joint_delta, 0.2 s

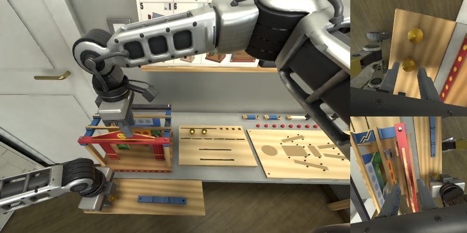R joints 104 -2 -100 87 -76 81 1, 374 91 287, 0 0 -100, -100 7 0, 32. L joints 41 58 -85 125 47 -76 152, 267 206 48, 0 0 -100, 99 -17 0, 36. Torso joints 479. Base. Head -7 47. Camera 119 -9 591, 68 -8 -73, -12 -99 0

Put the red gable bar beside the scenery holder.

R482447488437496486519500 L500499500499500500500500 B500500500
